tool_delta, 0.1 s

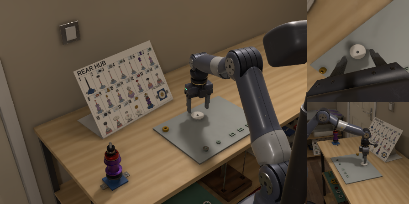R 160 882 1312, 0 100 0, 94 0 33, 72. Base. Camera 938, -2 54 84, 100 4 0

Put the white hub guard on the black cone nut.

R500500504 B500500500
